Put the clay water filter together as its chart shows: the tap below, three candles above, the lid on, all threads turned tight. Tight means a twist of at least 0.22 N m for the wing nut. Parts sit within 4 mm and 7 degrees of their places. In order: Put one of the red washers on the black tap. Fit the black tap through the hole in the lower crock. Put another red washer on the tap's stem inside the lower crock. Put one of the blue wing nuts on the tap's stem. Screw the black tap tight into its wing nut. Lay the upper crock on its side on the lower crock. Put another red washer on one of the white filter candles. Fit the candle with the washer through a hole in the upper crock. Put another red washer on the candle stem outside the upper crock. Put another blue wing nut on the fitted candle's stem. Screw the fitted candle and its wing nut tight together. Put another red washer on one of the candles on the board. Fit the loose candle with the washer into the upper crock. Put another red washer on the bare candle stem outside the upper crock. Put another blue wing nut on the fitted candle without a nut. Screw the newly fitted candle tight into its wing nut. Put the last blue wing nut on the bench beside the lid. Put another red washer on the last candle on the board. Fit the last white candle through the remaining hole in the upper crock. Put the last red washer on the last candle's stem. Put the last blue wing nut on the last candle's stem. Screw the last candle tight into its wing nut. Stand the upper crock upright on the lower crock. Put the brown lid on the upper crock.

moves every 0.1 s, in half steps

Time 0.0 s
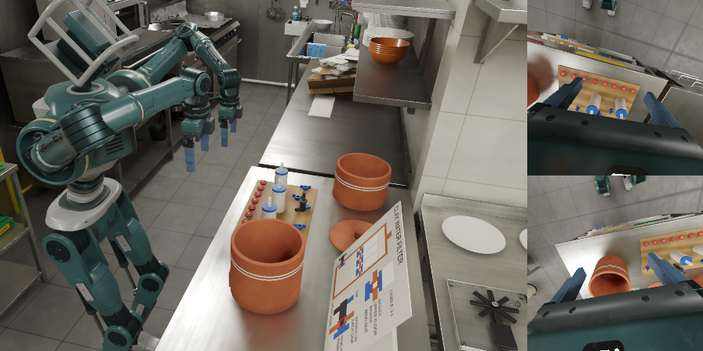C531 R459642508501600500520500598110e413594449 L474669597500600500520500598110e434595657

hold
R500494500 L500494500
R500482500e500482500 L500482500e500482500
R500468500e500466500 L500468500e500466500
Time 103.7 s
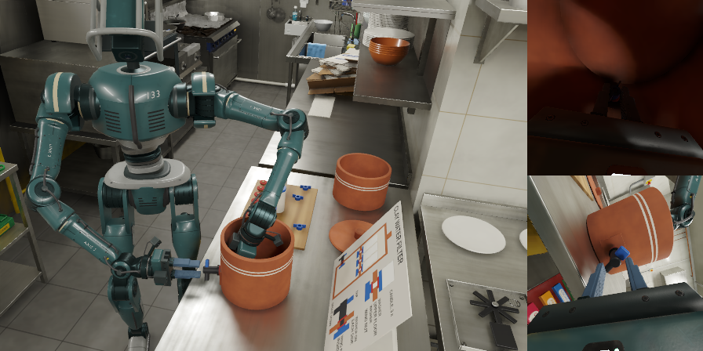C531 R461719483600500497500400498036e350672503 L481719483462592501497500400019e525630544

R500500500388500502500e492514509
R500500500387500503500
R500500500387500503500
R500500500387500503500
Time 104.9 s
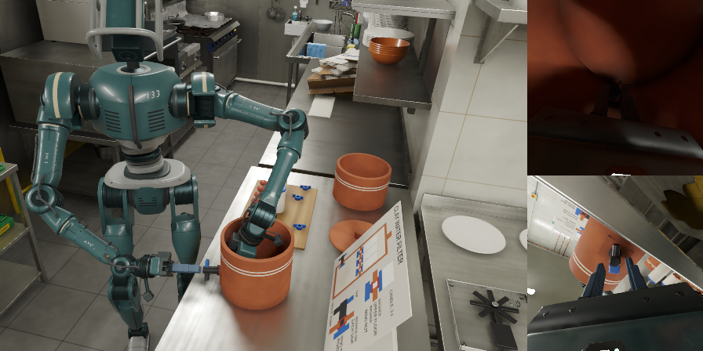C531 R461719483600501497501580560036e346683513 L481719483462592501497500400019e525630544

R500500500388500502500
R500500500387500503500
R500498500387500503500
R502500501387500503500e503514515
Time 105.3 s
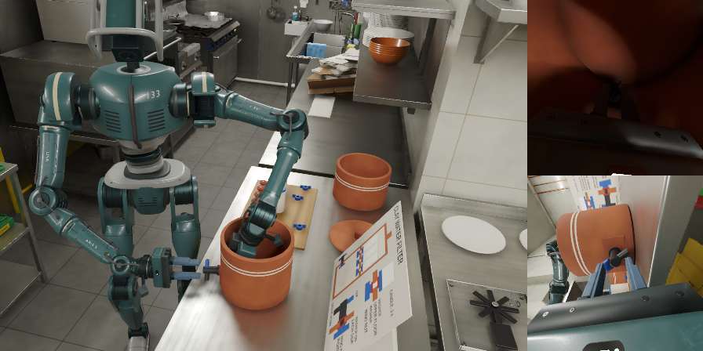C531 R460719483600500497499600491036e346687517 L481719483462592501497500400019e525630544

R502500501388500502500
R500500500388500502500
R500500500389500504500
R498500499387500503500
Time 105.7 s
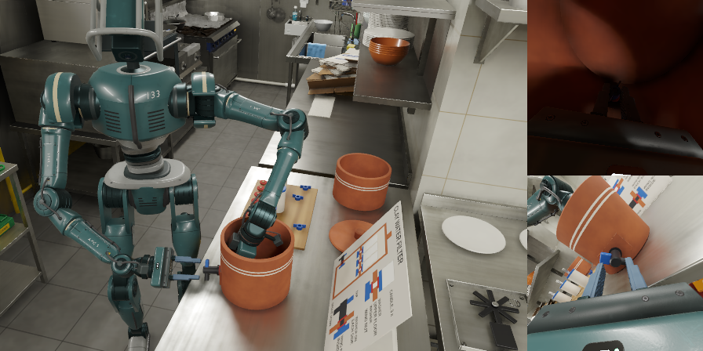C531 R461719483600500498498560420036e346691521 L481719483462592501497500400019e525630544

R500500500387500503500
R500500500387500503500
R500498500388500502500e507510516
R500500500395500501500
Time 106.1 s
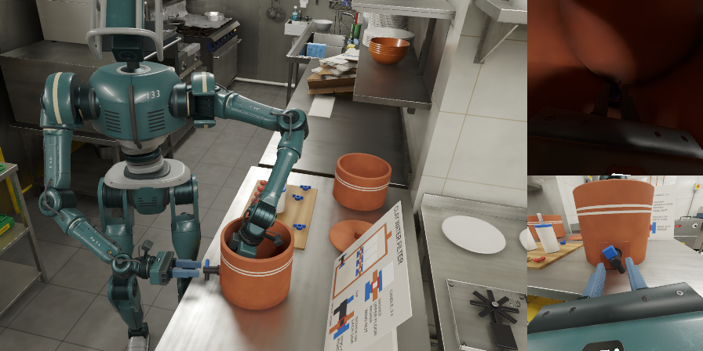C531 R461719483600500498498471404036e348693525 L481719483462592501497500400019e525630544

R500500500434500501500
R500500500477500500500
hold
hold
hold
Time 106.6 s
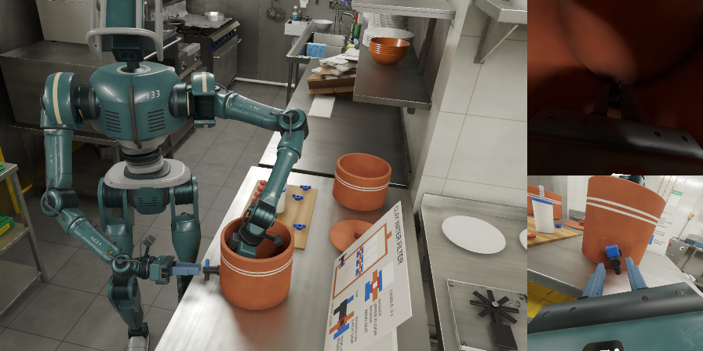C531 R461719483600500498498453412036e349694527 L481719483462592501497500400019e525630544

R517500498497500501500
R532502498496498500500
R538500499 L503500499
R531500499
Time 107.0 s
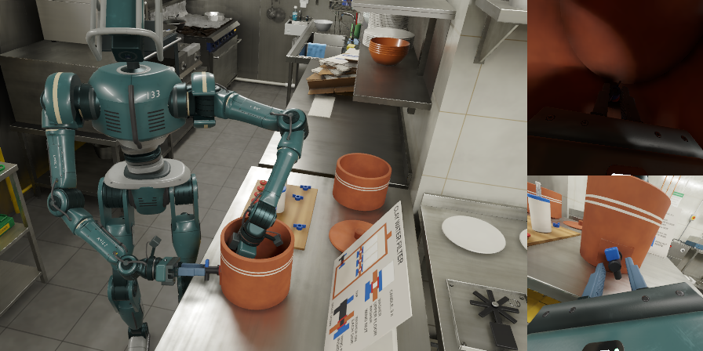C531 R466720483600500499499451413036e355693526 L481719483462592501497500400019e525630544

R518500501
hold
hold
R498500499500500500464
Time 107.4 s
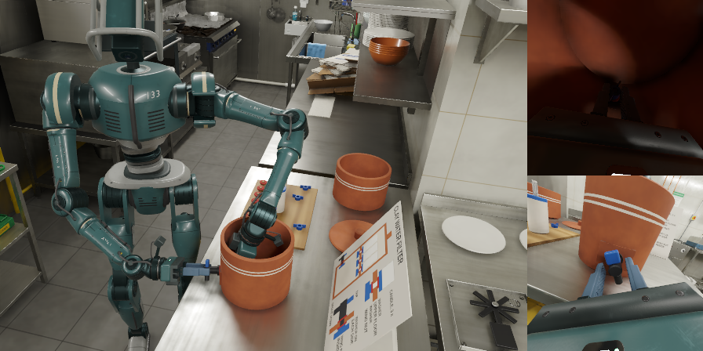C531 R468720483600500499499451413036e357693526 L481719483462592501497500400019e525630544

hold
hold
hold
hold
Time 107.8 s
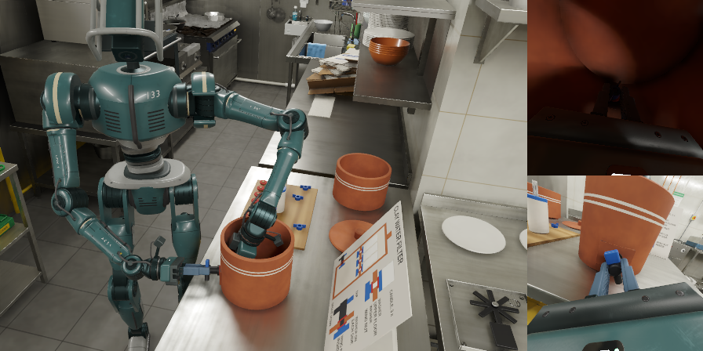C531 R468720483600500499499451413021e357693526 L481719483462592501497500400019e525630544

hold
R500500500547500499500
R500502500593500499500 L500500500
R500502500612500498500
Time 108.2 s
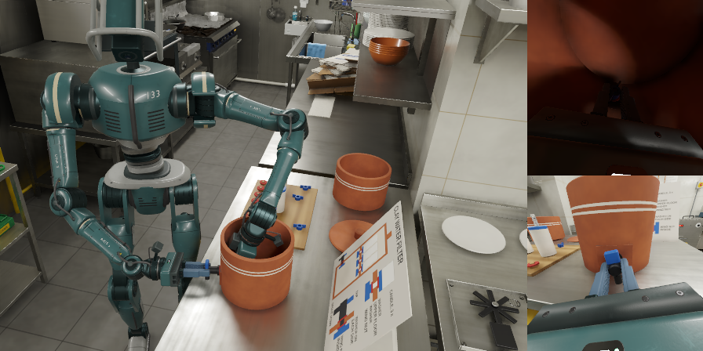C531 R468720483600499499499492400021e356692525 L481719483462592501497500400019e525630544

R502502501612500498500
R502502501615500498500
R502502501614500499500
R502502501614500499500
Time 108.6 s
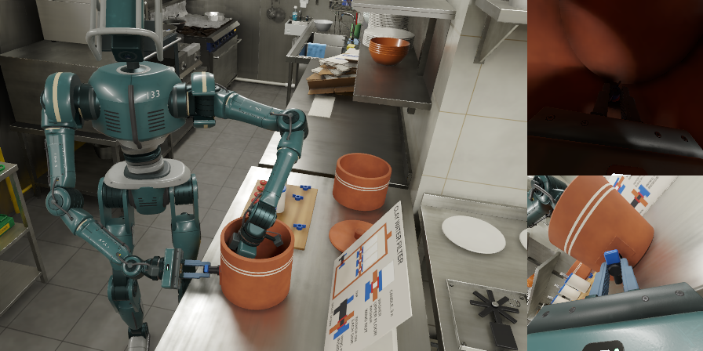C531 R468720483600499498499569428021e355690522 L481719483462592501497500400019e525630543

R502500501612498498500e494484475
R502500501614498499500
R502500501614498499500
R502500501614498499500
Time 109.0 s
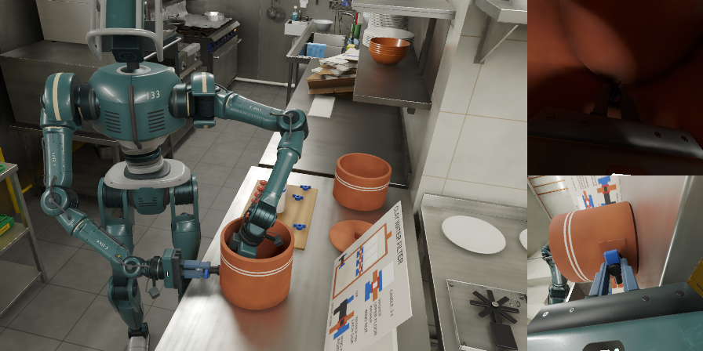C531 R468719483600499498501600504021e354687517 L481719483462592501497500400019e526631544

R502500501612498498500
R502500501612498498500
R502500501612498498500 L500500500
R502500501614498499500
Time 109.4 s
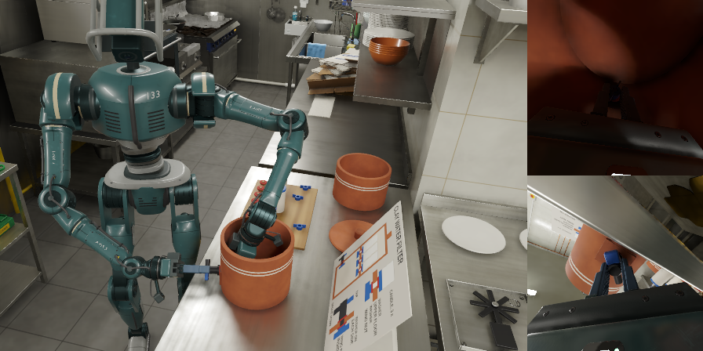C531 R468719483600499498502564577021e354684514 L481719483462592501497500400019e526631544

R502500501612498498500
R502500501612498498500e505476480
R500500500614498499500
R500500500612498498500
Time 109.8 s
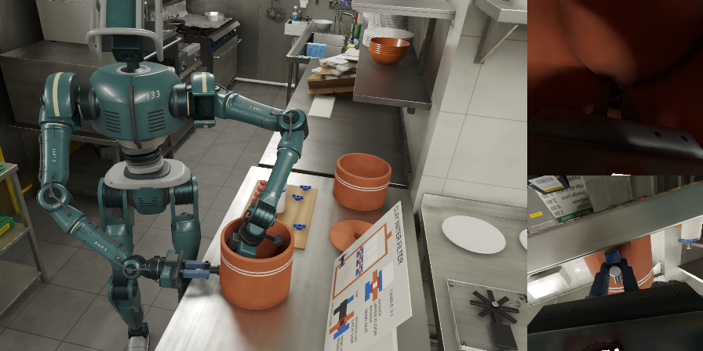C531 R468719483600499498502496600021e355680510 L481719483462592501497500400019e526631544

R500500500612498498500
R500500500615498498500 L500498500
R500500500612498498500
R500500500612500498500
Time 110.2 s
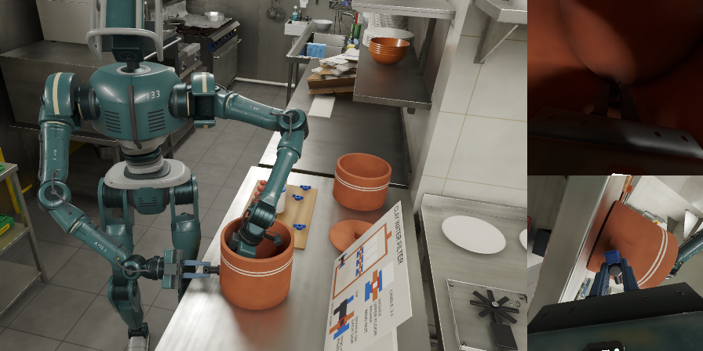C531 R468719483600500498501417556021e356677508 L481719483462592501497500400019e526630544

R501502498612500498500
R501502498615498498500 L500500500
R501502498615498498500e514480487
R500502500612500498500
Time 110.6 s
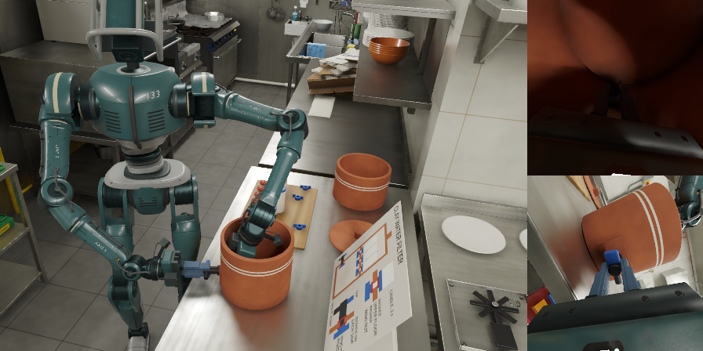C531 R468719483600499498499401486021e358674505 L481719483462593501498500400019e525630544

R500502500612500498500
R500502500614500499500 L500500500500500500500
R500502500605500499500
R500502500567500500500
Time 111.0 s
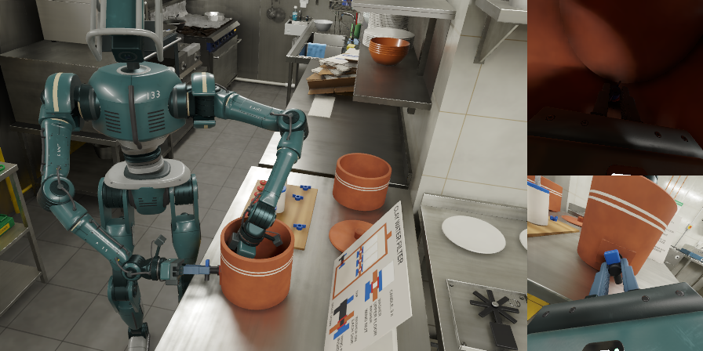C531 R468719483600499498498447415021e359671504 L481719483462593501497500400019e525630543

R500502500525500501500
hold
hold
R500502500499500502515
hold
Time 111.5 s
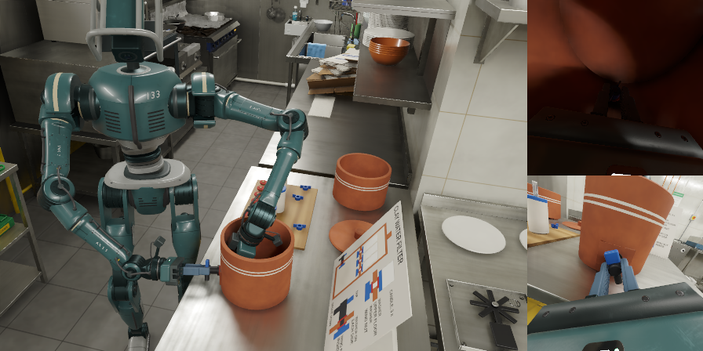C531 R468719483600499498498451413021e360671504 L481719483462593501497500400019e525630543

hold
hold
R498498499
R481498501e485492494
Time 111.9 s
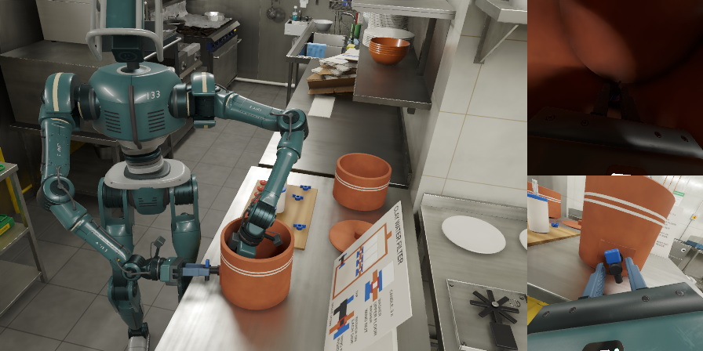C531 R468720483600500498498451413036e359671504 L481719483462593501497500400019e525630544

R465498500494500499500e469490489
R464498502455500502500
R475500504413502502500
R489498503391502504500
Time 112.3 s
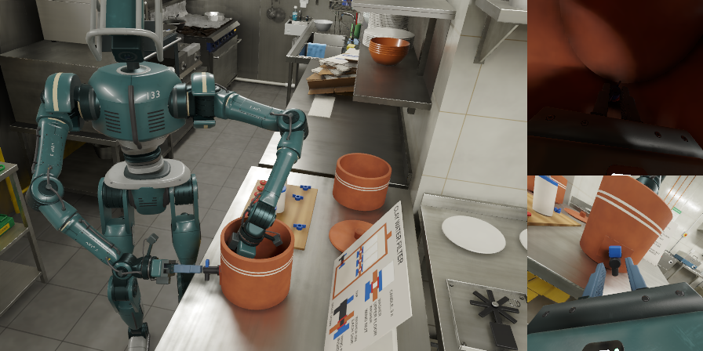C531 R462719483600500498499433426036e352671502 L481719483462593501497500400019e525630544

R497500501387500503500
R500500500385498502500
R500500500387500503500
R500500500387500503500e491514511
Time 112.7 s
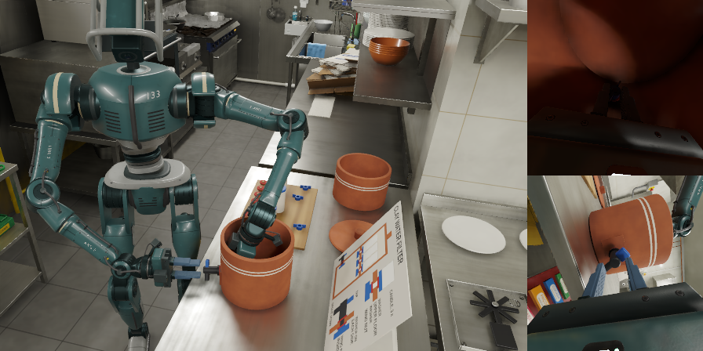C531 R461719483600500498500401510036e349675505 L481719483462593501497500400019e525630544

R500500500387500503500
R500500500385500502500
R500500500387500503500
R498500499387500503500
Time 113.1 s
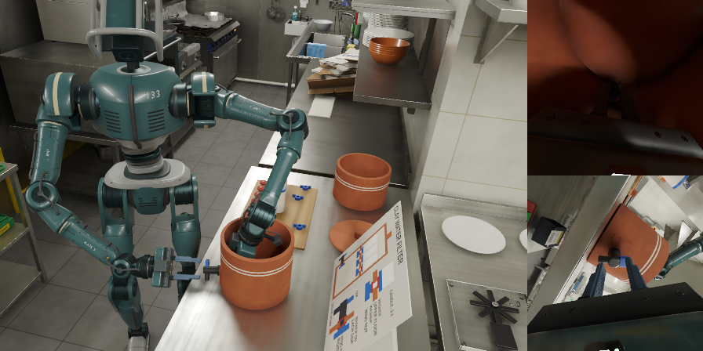C531 R461719484600500498502433574036e347678508 L481719483462593501497500400019e525630543

R500500500388500502500e496514511
R500500500388500502500
R502500501387500503500
R500500500387500503500
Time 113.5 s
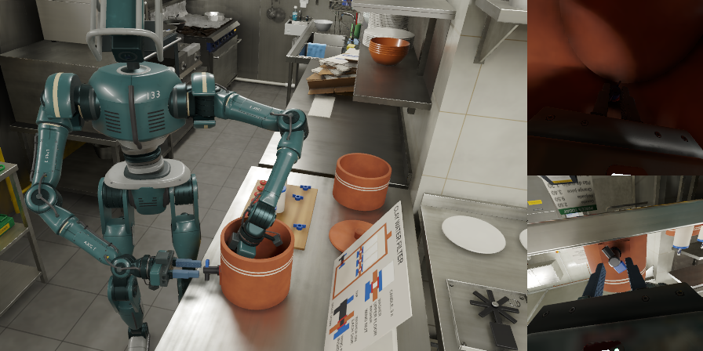C531 R461719483600500498502510599036e346682511 L481719483462593501497500400019e525630543

R500500500387500503500
R500500500387500503500
R500498500388500502500
R500498500388500502500
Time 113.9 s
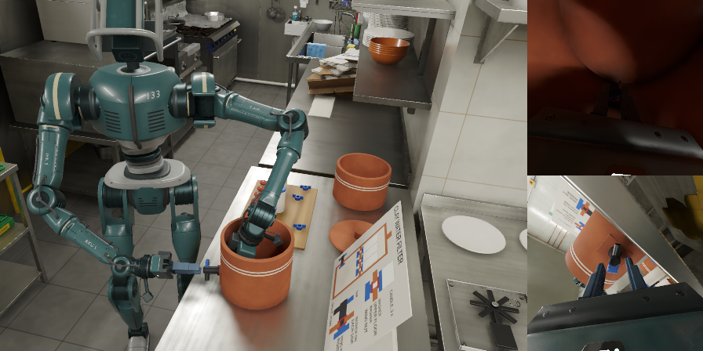C531 R461719483600500498501587550036e346686515 L481719483462593501497500400019e525630544

R500500500388500502500
R502500501387500503500
R500500500387500503500
R500500500388500502500e503512518
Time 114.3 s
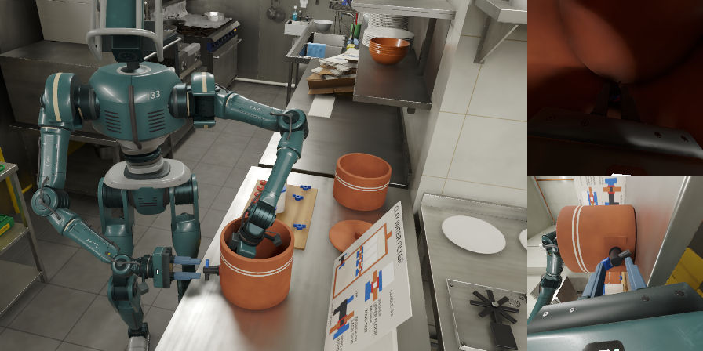C531 R461719484600500498499595469036e346690520 L481719483462593501497500400019e525630544

R500500500390500503500
R501500498387502503500
R501500498388500502500
R500500500388500502500
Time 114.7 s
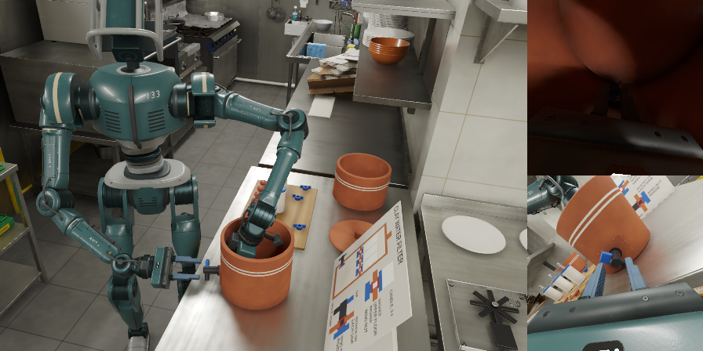C531 R461719483600500498498541409036e347693524 L481719483462593501497500400019e525630543

R500500500387500503500
R500498500387500503500
R500498500394500503500
R500500500433500500500
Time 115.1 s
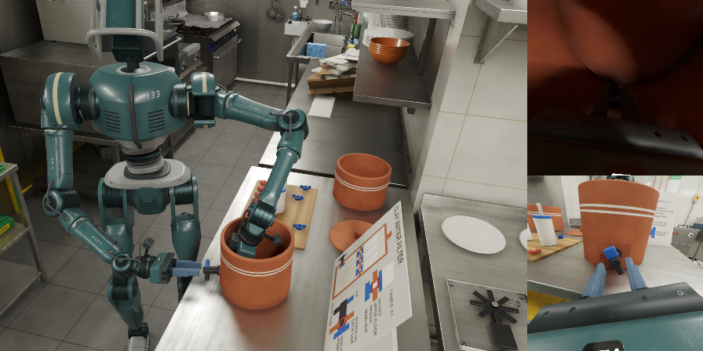C531 R461719483600501498498461408036e349696529 L481719483462593501497500400019e525630543

hold
R502500501497500501500
hold
R500500500
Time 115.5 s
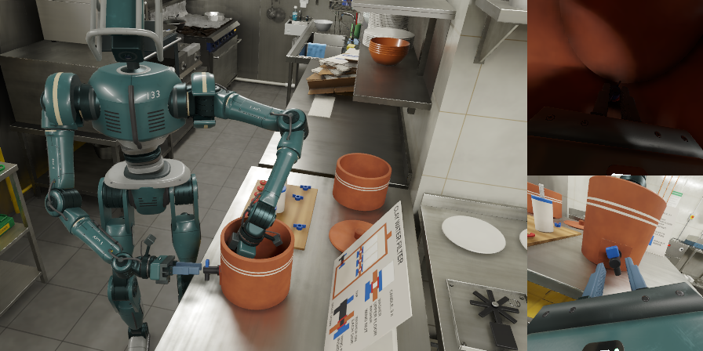C531 R461719483600500498498452413036e350696529 L481719483462593501497500400019e525630543

hold
hold
R514504499503500499500
R531506499505498499500
R537502501 L503500499
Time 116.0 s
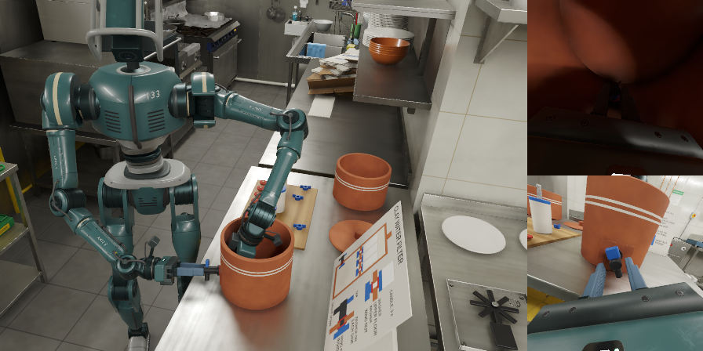C531 R465720483600500499499454411036e354695529 L481719483462593501497500400019e525630543

R531500499
R517500498
hold
hold
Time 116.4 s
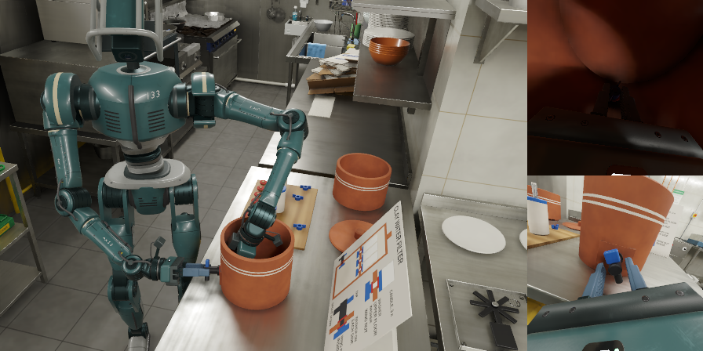C531 R468720483600500499499454411036e358694528 L481719483462592501497500400019e525630543

R500500500500500500464
hold
hold
hold
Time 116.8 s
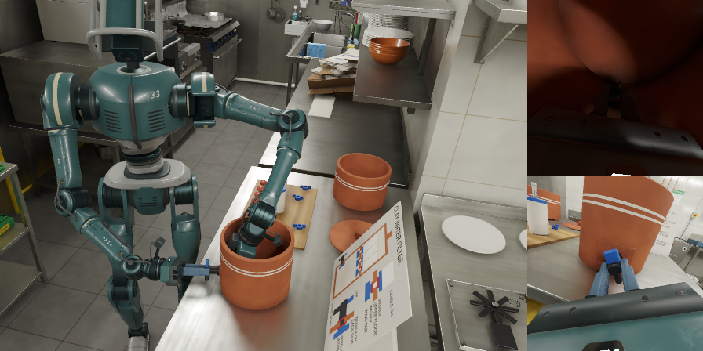C531 R468720483600500499499454411021e358694528 L481719483462592501497500400019e525630543

hold
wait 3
R502500501547500499500e493494489
R501500503596500498500
R502500501615500498500
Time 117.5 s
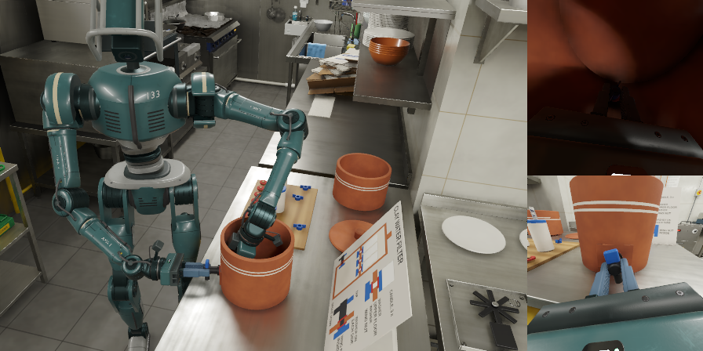C531 R468720483600500498498486401020e357693527 L481719483462592501497500400019e525631543

R502500501615498498500
R502500501615498498500
R502500501615500498500
R502500501614500499500
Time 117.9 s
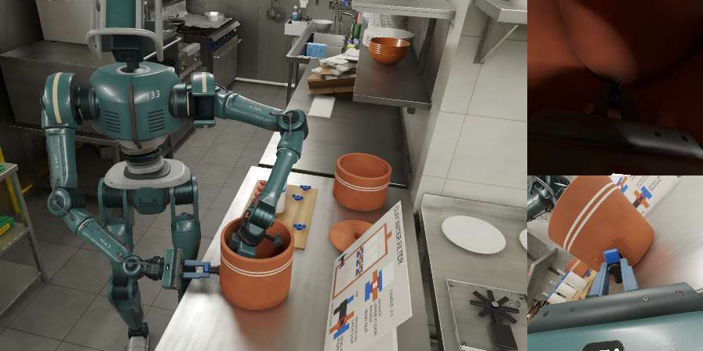C531 R468720483600499498499557418020e355691523 L481719483462592501497500400019e525631543

R502500501615498498500 L500500500
R502500501617498499500
R502500501617498499500e495480476
R502500501614500499500
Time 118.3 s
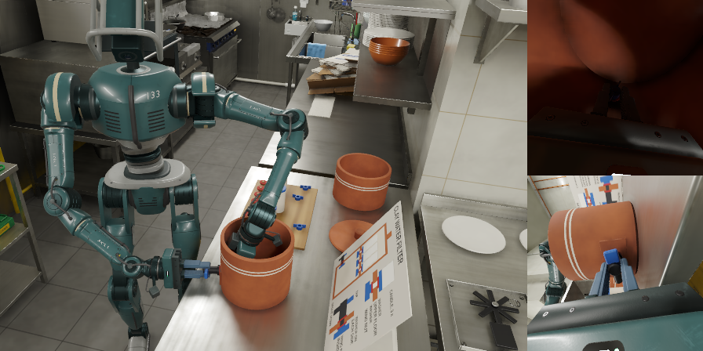C531 R468719483600499498501600500020e354689519 L481719483462592501497500400019e525630543

R502500501614498499500
R502500501614498499500
R502500501617498499500
R502500501617498499500
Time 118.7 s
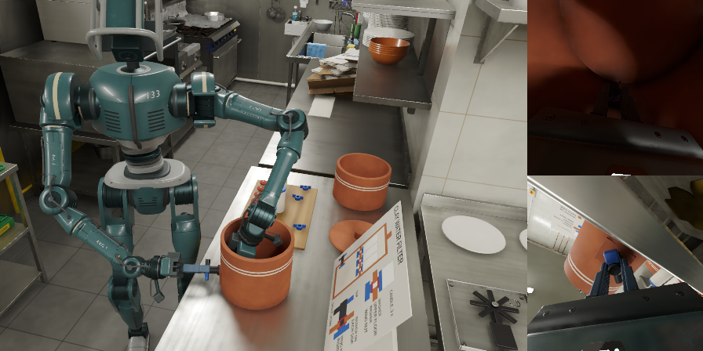C531 R468719483600499498502566575020e354685516 L481719483462592501497500400019e525630543

R502500501614498499500
R502500501614498499500
R502500501608498498500
R501500503570498499500
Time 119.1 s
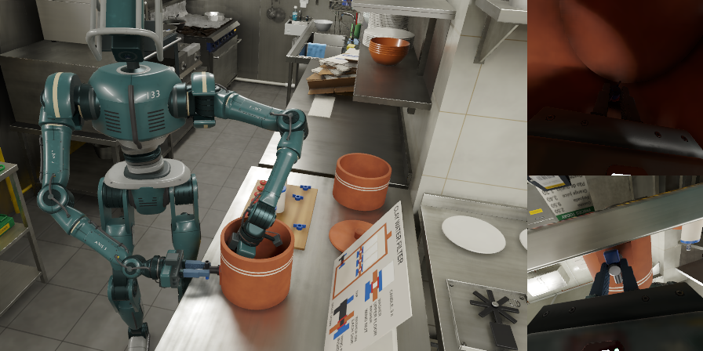C531 R468719483600499497503499600020e354682512 L481719483462592501497500400019e525630543

hold
hold
hold
R501500503518498501500
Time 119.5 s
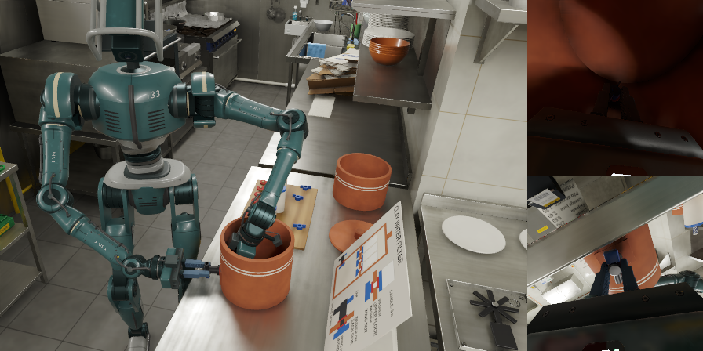C531 R468719483600500497503478598020e354682512 L481719483462592501497500400019e525630543

R501500503535498500500
R501500503543496497500
R501500503545496498500
R501500503545498498500
